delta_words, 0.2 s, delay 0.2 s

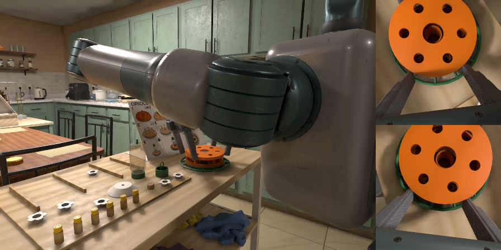R 142 281 979, -21 97 -16, -48 4 88, 97. L 1 273 903, 27 95 12, 49 -3 -87, 96. Base. Camera 1154, 0 17 99, 100 0 0

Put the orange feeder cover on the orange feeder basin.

R left 4 down 3 away 1 tipright 2 close 1 L right 3 down 1 away 1 tipnear 1 tipright 1 close 1 B500500500
